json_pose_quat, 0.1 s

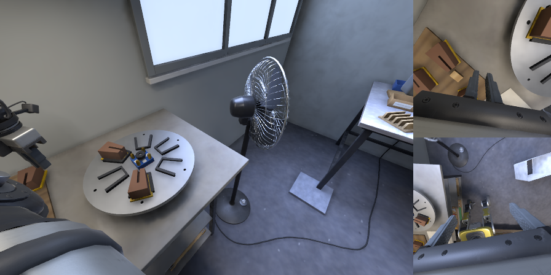R 376 -149 1286, 0 0 -100, 0 -100 0, 110. L 142 596 1007, 0 0 -100, 29 -96 0, 15. Base. Head 28 41. Camera 115 40 1351, 67 36 -65, 47 -88 0
{"right": {"position": [0.376, -0.149, 1.286], "rotation": [0.000, -1.000, 0.000, 0.000], "gripper": 0.110}, "left": {"position": [0.142, 0.596, 1.007], "rotation": [0.001, 0.989, 0.148, 0.000], "gripper": 0.015}, "base": [0.000, 0.000, 0.000], "head": [0.491, 0.708]}

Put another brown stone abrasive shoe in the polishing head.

{"left": {"position": [0.128, 0.633, 1.012], "rotation": [0.001, 1.000, 0.013, 0.000], "gripper": 0.055}, "head": [0.489, 0.707]}
